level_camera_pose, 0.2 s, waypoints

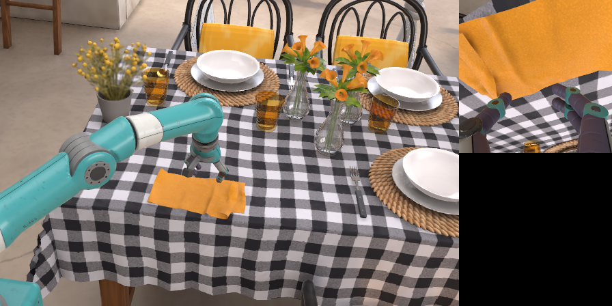R 3 808 1005, 5 95 31, -90 -9 42, 48, tips 0 -36 123, 10 26 123, -10 26 123. Camera 1628, 4 59 80, 100 -7 0
R501702501505595531410491542048t500500500i500500500m500500500

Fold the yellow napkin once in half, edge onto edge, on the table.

R501702501505595531410491542036t500510500i500496500m500495500
